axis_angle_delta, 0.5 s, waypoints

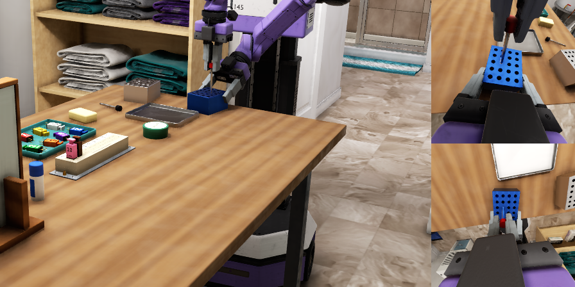R 548 -10 127, 0 0 -100, -11 -99 0, 15. L 516 -9 38, 81 -25 -53, -30 -95 0, 75. Camera 2225 525 524, -90 -28 -33, -31 95 5

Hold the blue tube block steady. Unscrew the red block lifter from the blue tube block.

right position: 0.0 0.1 0.3; rotation: 0.00 0.00 1.00 25.5; gripper: 0.0
left position: 0.0 0.0 0.0; rotation: 0.58 -0.21 -0.79 0.2; gripper: 6.5
